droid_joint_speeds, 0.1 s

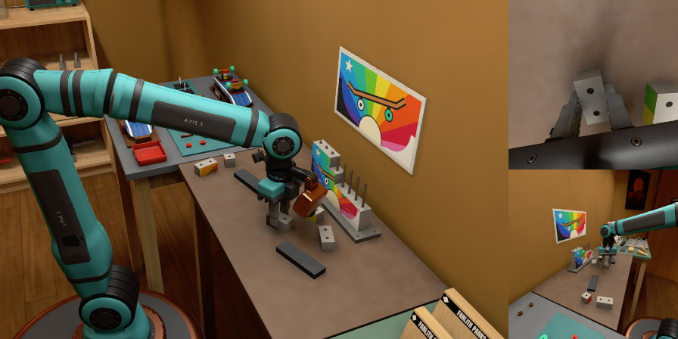R joints 29 -14 121 0 73 43, 446 -214 25, 0 0 -100, 95 31 0, 29. Camera -141 -1042 801, 45 72 -53, 85 -53 0

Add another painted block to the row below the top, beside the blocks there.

[0.00, 0.00, -0.05, 0.00, 0.04, -0.13, 1.00]
